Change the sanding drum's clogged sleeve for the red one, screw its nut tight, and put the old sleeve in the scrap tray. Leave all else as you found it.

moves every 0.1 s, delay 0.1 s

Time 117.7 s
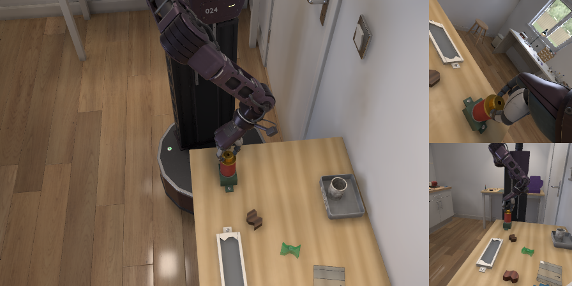C555 R507752422500600500416500446017t512519604i514560605m506537553r492534548l482535543e482661439

R500499502500442500500e460500492
R500500501500442500500t500498500i499500500m500500503r500500501l500499502e452507493
R501500501500442500500i499500500m500500505r500500502l500498503e439516495
R501500502500442499500r500501504l501498503e426522499
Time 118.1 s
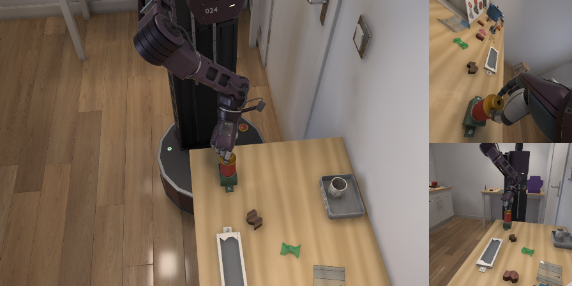C555 R507752422499600500483500401018t512518604i513561605m506537554r492534549l482534544e468660436

R500499501500443499500t501499500m500500505r500500503l501498502e427523506
R500499500500442499500t501501500m499500505r500499504l500500504e433522512
R500500500500443500500t501504500i500496500r500499504l500500504e450514513
R500500500500444500500i500501500e470502510
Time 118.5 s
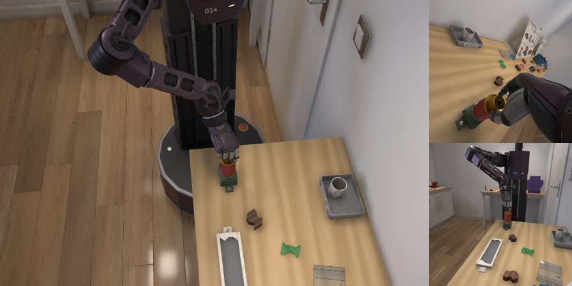C555 R507752422499600501560501420019t512517604i513561605m505537561r492533553l482533548e441668437

R501499499500456499500t500504501i500501500m500500501e490493504
R501498499500478498500t500503501
R501498499t500501500i500495500
Rt501509498i501488498m500500498r500501498l500500498
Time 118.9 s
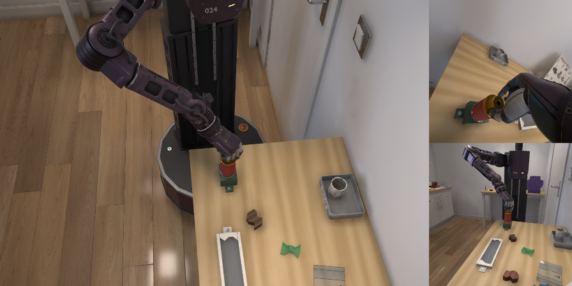C555 R507752422500600500591500459016t513520605i513561605m505537562r492533556l482533550e434667440

Rt501517495i502481495m500500497r500500497
Rt502521493i503480493l501500498
Rt501520493m500500497r500500498l501501498
Rt502526490i504476490r500500498
Rt502530487i504471487m500500497r500500498l500500498e497504501
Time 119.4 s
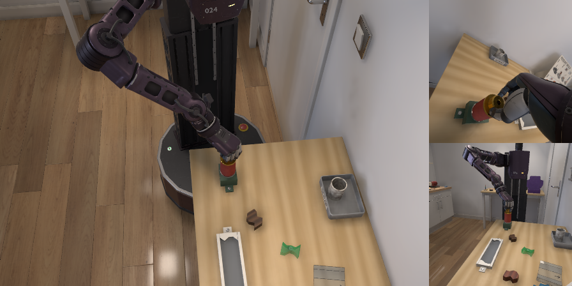C555 R507752422500600500591500458012t514522604i514557605m505537559r492534553l483533548e434667440

R502500502500502500500t503530487i500471487r500500498l500500498
R502499503500511500500t510530487i494473487m500500497r500500498e488520504
R501499500499522500500t513530487r500500498l500500498
R500499499499528500500
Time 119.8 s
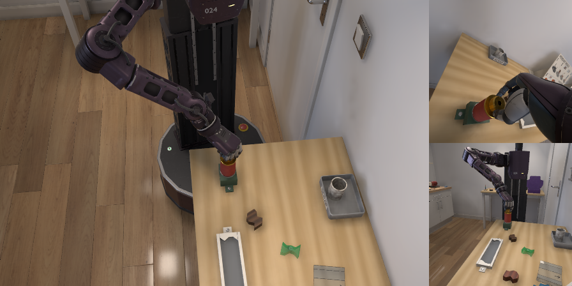C555 R507752422500600500586501449011t508522604i514556605m505537555r492534550l482533545e430674441

R500499499499529500500i504472487m500501498r499501498l500501498
R501499501500529500500
R501499501500528500500e510510497
R501500501500529500500
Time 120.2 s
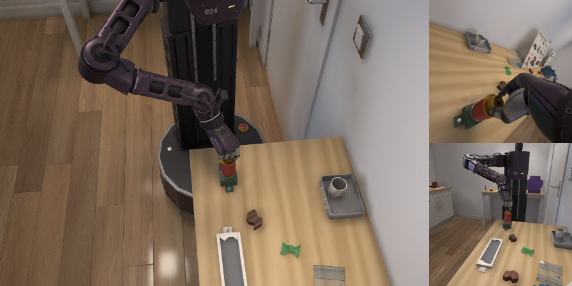C555 R507752422500600500559501419012t514523604i514556605m505538553r491534548l482534543e432681441

R501500501499529500500i504471487r500501499l500501499e519506494
R501499501499529500500e521503493
R501499501500528500500e527494491
R501500501500529500500e531487490
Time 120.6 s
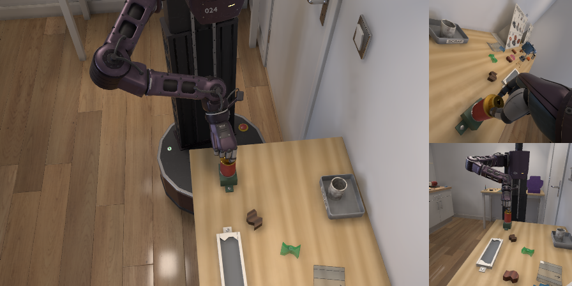C555 R507752422500600500527500404012t513523604i514556605m505538553r491535547l482535543e437683439

R501500501500529500500e539477490
R501500501500529501500e545468491
R500499501500528501500
R500499501500522501500
